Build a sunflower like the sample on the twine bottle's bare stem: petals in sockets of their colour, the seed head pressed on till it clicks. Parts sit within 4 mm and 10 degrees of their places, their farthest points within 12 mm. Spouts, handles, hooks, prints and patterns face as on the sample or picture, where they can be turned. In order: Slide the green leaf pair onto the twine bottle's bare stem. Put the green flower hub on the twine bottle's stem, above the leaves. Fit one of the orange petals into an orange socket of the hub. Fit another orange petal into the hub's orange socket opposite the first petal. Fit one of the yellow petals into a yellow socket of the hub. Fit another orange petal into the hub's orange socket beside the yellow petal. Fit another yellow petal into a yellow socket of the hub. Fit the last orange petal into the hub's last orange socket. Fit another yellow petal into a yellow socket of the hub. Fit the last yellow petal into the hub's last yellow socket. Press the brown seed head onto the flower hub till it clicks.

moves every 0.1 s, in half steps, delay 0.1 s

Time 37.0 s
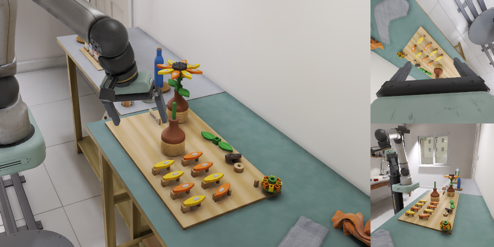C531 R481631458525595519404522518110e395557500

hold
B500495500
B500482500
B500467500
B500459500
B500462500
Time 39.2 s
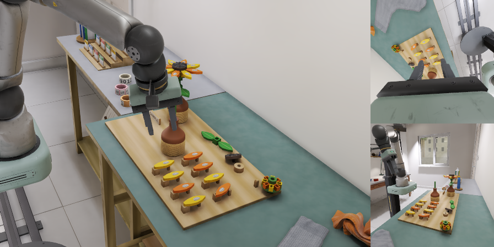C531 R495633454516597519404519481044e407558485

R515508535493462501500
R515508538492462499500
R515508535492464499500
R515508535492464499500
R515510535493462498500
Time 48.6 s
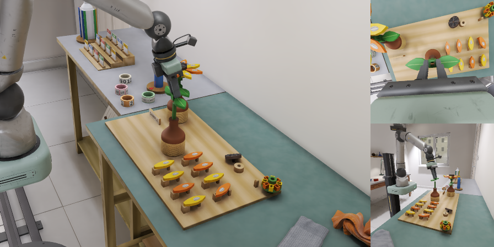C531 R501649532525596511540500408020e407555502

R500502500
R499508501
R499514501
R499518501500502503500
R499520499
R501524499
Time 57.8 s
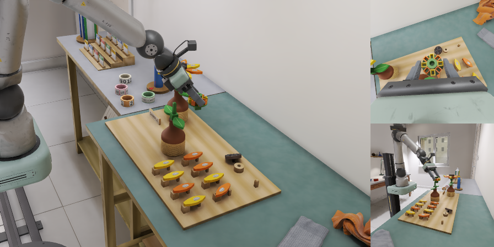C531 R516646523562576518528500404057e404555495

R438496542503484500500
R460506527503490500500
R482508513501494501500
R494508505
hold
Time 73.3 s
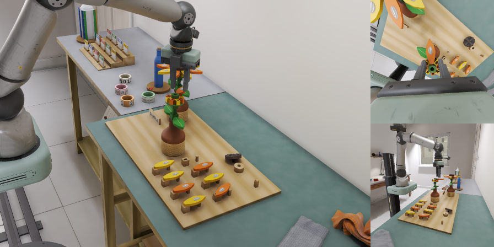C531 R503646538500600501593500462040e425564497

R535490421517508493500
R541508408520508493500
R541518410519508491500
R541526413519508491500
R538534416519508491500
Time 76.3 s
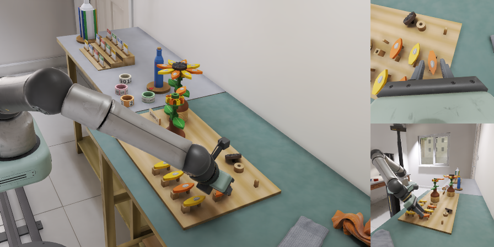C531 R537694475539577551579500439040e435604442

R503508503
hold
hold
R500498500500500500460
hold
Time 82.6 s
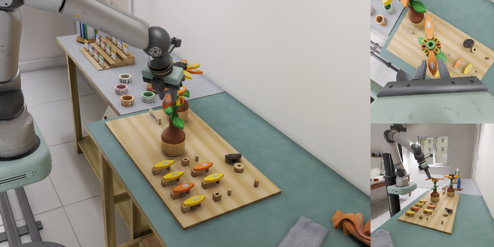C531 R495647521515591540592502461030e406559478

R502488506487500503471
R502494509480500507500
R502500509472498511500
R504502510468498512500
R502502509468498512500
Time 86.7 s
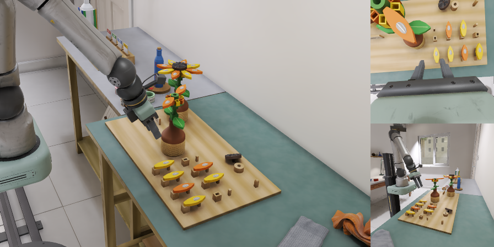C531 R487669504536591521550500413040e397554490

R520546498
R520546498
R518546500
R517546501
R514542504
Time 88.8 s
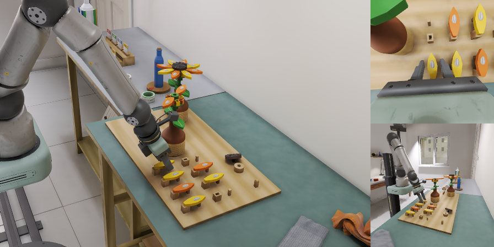C531 R496697505536591521550500413040e426569478

R499500501499500499460
hold
hold
hold
hold
hold
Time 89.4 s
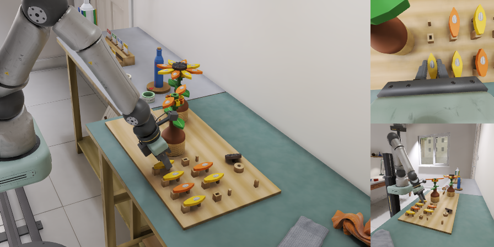C531 R496697505537591521550499413025e426569479

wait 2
R500490500
R500478500
R499466501500496500500
R496462501500490500500
R492460499500478500500
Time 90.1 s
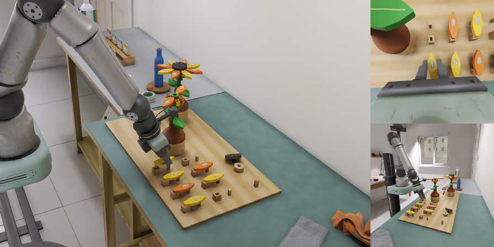C531 R496692505537591521551499414025e422566479

R486462499500470500500
R483462499500464500500
R479464500500462500500
R477464501501462499500
R477464501501462499500
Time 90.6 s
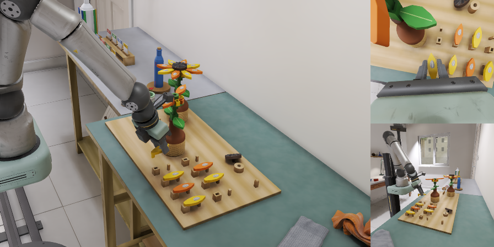C531 R492682505529591530573499432025e413564473

R477466501501462501500
R477466501501462501500
R477464501500462500500
R479464503500464500500
R478464506500464500500
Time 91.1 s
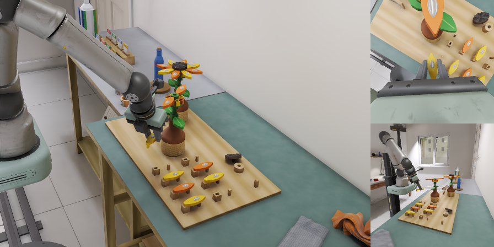C531 R485672505517590539593499463025e405563467

R478464506500462500500
R480464504500462500500
R481464506500462500500
R481462509501462499500
R482464510501462501500
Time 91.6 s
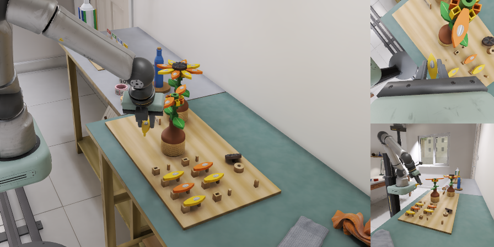C531 R480662507502591542600498498025e401563466

R485464513501462501500
R488464516500464500500
R489464518500470500500
R493466519500476500500
R497470524500486500500
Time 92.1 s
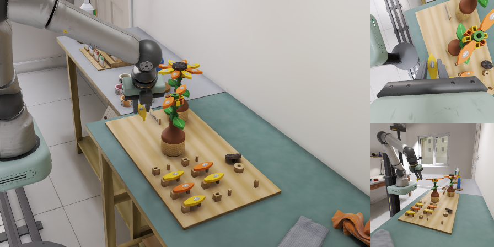C531 R476651511488590541595498531025e402563465

R503470527
R505472530
R509476532
R511480533
R514484533
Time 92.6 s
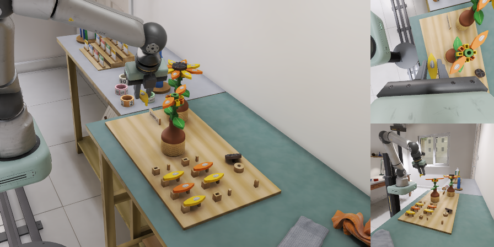C531 R476643518486590540593498537025e403562469

R518488535
R519492537
R521492535
R521494535
R522498534
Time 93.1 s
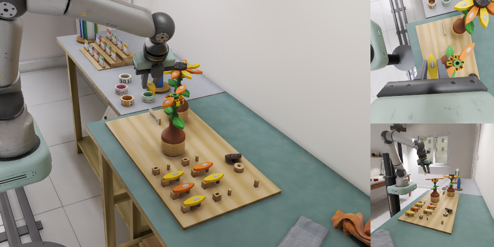C531 R481640528486590540593499537025e409563472

R522498534
R524500533501500499500
R524502533
R524502533
R525504534
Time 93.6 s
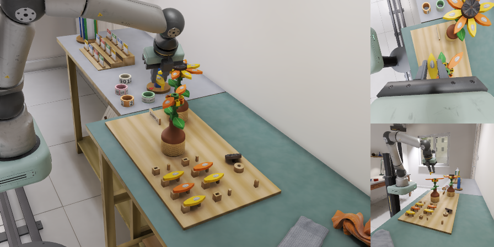C531 R487640537486590541593498537025e417566474

R524506533
R522512528
R516520521
R511526512
R505520506
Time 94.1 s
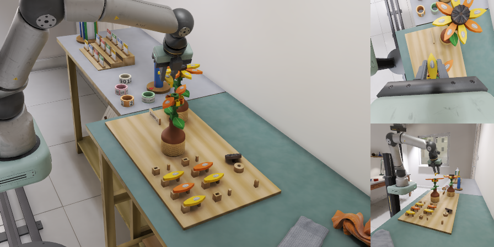C531 R493643545486590541593498537025e426569477

R501512501
hold
hold
hold
R500506500500500503500
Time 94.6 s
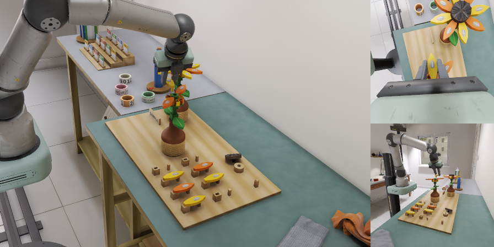C531 R494646546486590541593498537025e427570476

R500514500
R500518500
R500516500
R501514501499500501500
R500512500
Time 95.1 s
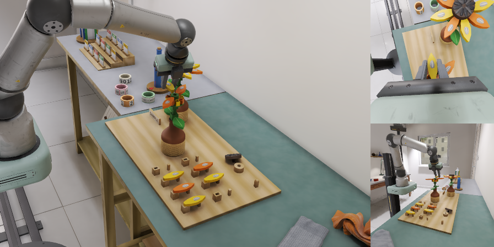C531 R494650546485590541593499537025e429572476

R500508500
hold
hold
R500510500
R500514500500500500500
R500516500499500499500
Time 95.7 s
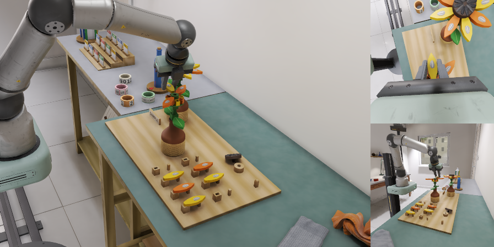C531 R494651546485590540593500537025e430572476

R500516500
hold
R501508499499500501500
hold
hold
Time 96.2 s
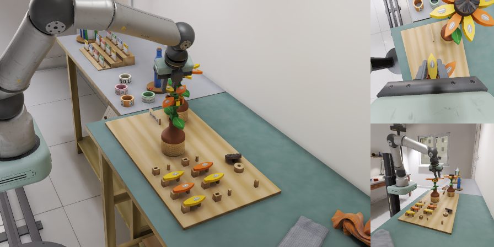C531 R494653546485591538593499537025e430572477

R500500500
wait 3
R501500499500500500510
R501500499500500500505
R500500500
hold
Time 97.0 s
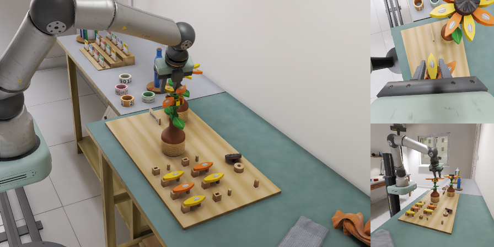C531 R494653546485591538593500537030e430572477

hold
R500494500
R500486500
R500482497495500497500
R500484494486500493500
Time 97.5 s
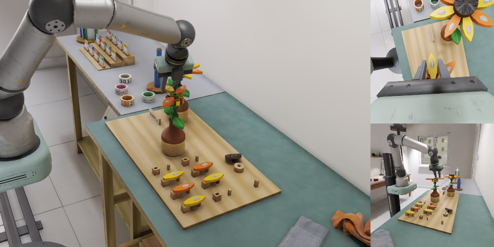C531 R494651546485591538593500537030e430572477

R503486492475498490500
R505488488467498487471
R507492483464500486500
R510496478464500486500
R511498477472498490500
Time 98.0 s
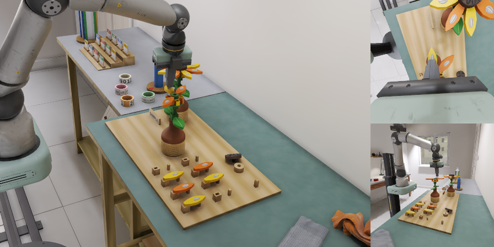C531 R495647542495599512593500538000e425565487

R507500481482498492500
R505502488490500495500
hold
R501506499
R500514497
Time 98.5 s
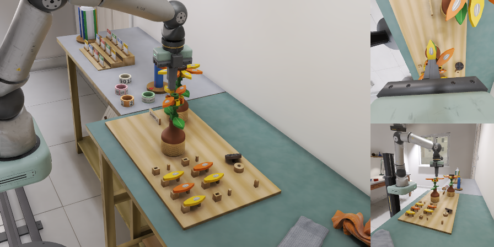C531 R497648539500600500592500539000e424564492

R500518497
R502520496
R502522496
hold
hold
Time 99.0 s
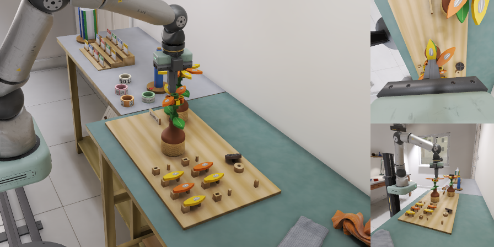C531 R497650538501600500592500539000e425564492

R500496500
R500480500501500501540
R503458495503506500500
R507448486504514502500
R516460473510522505500
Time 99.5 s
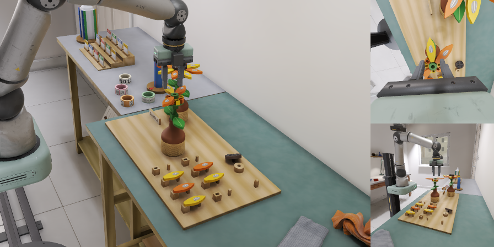C531 R498644537500600501593500535040e423563492

R524482458515530505500
R530496449517534504500
R530504449515534502500e506510465
R530514452515534502500
R530520452516536500500
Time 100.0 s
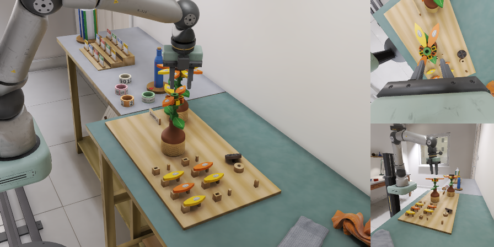C531 R505641525499599515600500507040e422564486

R528528456516536500500
R527534458517534498500
R525542462516534497500
R523546466514536495500
R520548471516536494500
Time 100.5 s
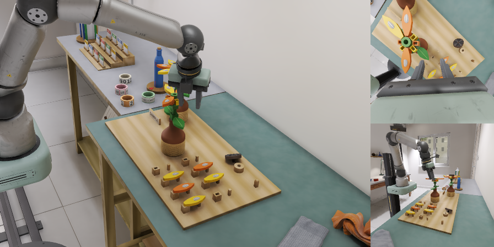C531 R512650514508595529596500473040e423567478

R519552473516534494500
R518554476515534492500
R518554478513534491500
R517554480513536491500
R515556481513536491500
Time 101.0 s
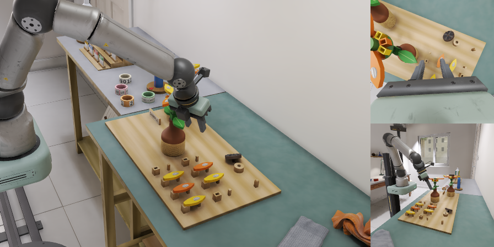C531 R517665507526590537582500443040e423570471

R515558484512534489500
R514558485511534488500
R515558490511534488500
R515556492508532488500
R513552497505526490500
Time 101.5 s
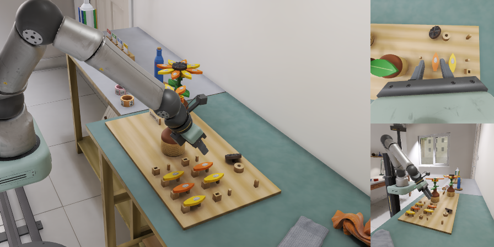C531 R521681503546582534559500419040e426575465

R513540502505516493500
R510526502502508496500
R505514503
R503504503500500500500
hold
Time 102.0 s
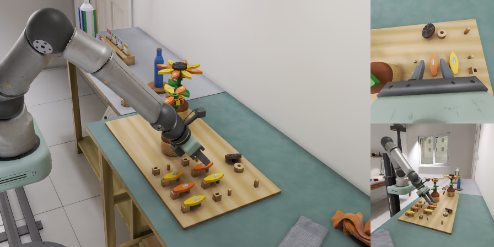C531 R524689504553579531550500413040e431579464

hold
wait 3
R500498500
hold
hold
hold
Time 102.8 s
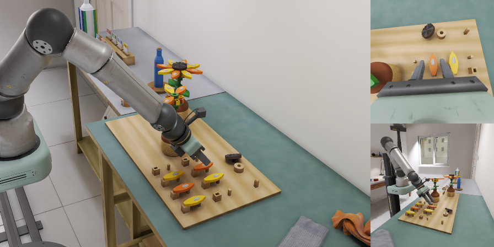C531 R524689503553579531550500413040e431579464

R504510502
R507520502
R510528505
R511528506
R510524505
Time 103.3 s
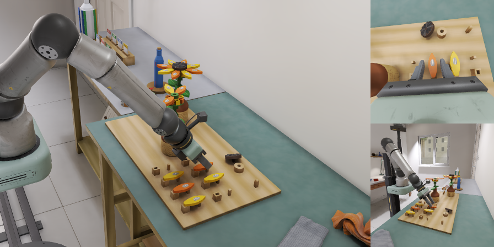C531 R526693504553579531550500413040e434582464

R505516503
hold
R501502501
R500502500500500500460
hold
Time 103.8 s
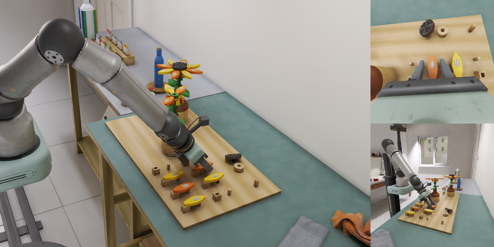C531 R527696505553579531550500413040e437585464

hold
hold
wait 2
R500488500
R500476500
R499464501500496500500
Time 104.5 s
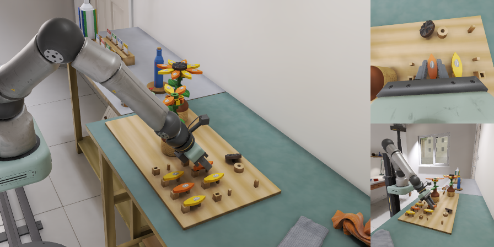C531 R527695505553579531550500413025e437584464

R497456503500490500500
R496452504500478500500
R494452508500470500500
R491452511500466500500
R489452512500462500500
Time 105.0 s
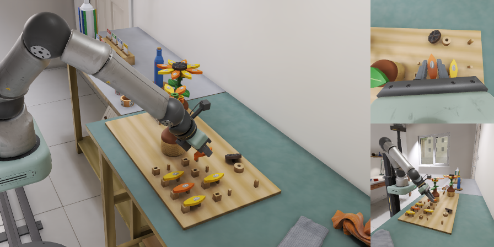C531 R526682506547579540565500424025e431581461

R487454512500462500500
R487454512500462500500
R485452513501462501500
R485454513503462500500
R484454515501464499500
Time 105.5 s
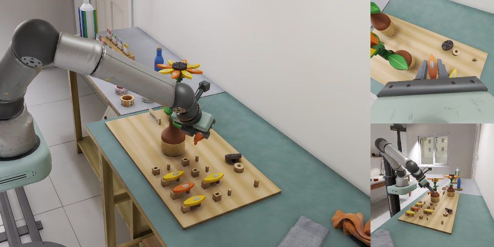C531 R522669510529579554588500452025e427583455

R482456516500464500500
R482456516500462500500
R482456516500462500500
R478458517500464500500
R478458520500462500500
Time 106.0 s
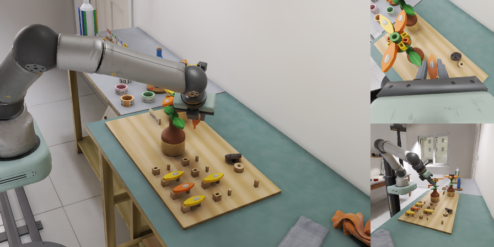C531 R517657514509579561599499486025e428585453

R478458520501462501500
R475460520501462501500
R472462520500464500500
R472464522500464500500
R469468525500462500500
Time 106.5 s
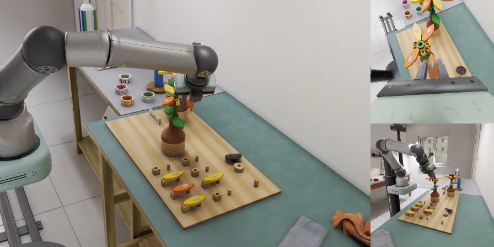C531 R510645519487579560598499521025e432586455

R467472526500462500500
R467474526500464500500
R466476528501464501500
R464482529501462501500
R463486530500462500500e520508517
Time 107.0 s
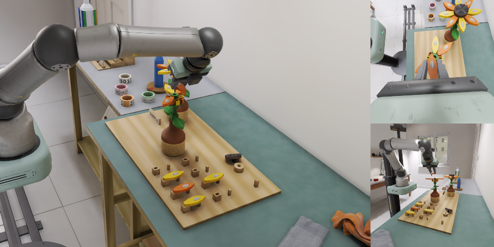C531 R500638526467578553584499554025e436587460

R461490532500462500500
R460494530500464500500
R463500530500464500500
R463506527500462500500
R470520524500462500500
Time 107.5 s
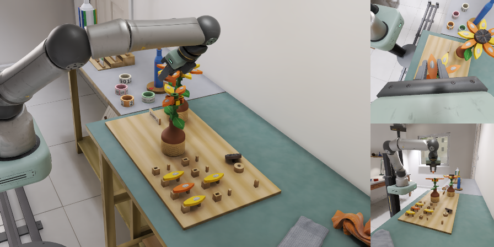C531 R490636535451579538560499580025e441588465

R476532516500466500500
R487536509501476501500
R493534504500484500500
R497524500
R499512501
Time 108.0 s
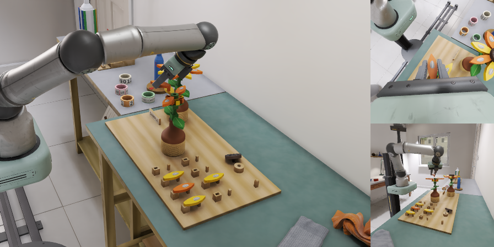C531 R485645538443578525538499592025e447592469

R500506500
hold
hold
hold
R501504501497500500500
R500510503494500500500
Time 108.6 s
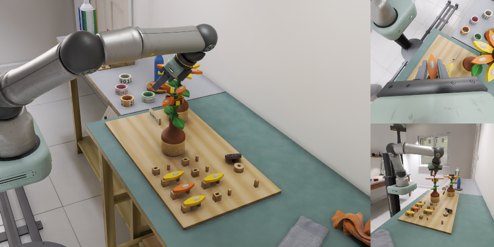C531 R485646538443579524539499592025e447593469

R500512503492500497500
R500514500492500497500
R500514500
R501514499
R501512499499502499500
